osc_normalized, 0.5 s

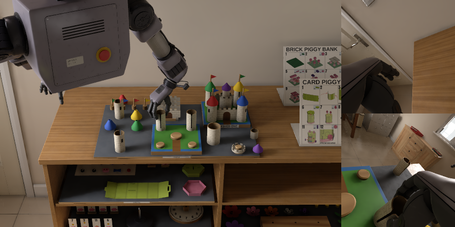R 340 -478 105, 0 0 -100, -2 100 0, 38, tips 15 20 124, 23 73 125, 5 73 125, -12 43 56, -28 40 51. L 615 -95 184, 0 0 -100, -100 0 0, 96, tips 15 12 123, 26 -105 124, 5 -106 125, -16 -106 122, -40 -102 103. Base. Camera -1300 442 1251, 74 -44 -52, -51 -86 -1

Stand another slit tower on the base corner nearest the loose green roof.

[0.000, -0.002, -0.004, 0.000, 0.000, 0.000, 0.10, -0.004, -0.096, 0.015, 0.001, 0.053, 0.006, 0.000, 0.059, 0.007, 0.000, 0.000, 0.000, 0.000, 0.000, 0.000, 0.000, 0.000, 0.000, 0.000, 0.000, 0.000, -1.00, 0.000, 0.000, 0.000, 0.000, 0.000, 0.000, 0.000, 0.000, 0.000, 0.000, 0.000, 0.000, 0.000, 0.000, 0.000, 0.000, 0.000, 0.000]
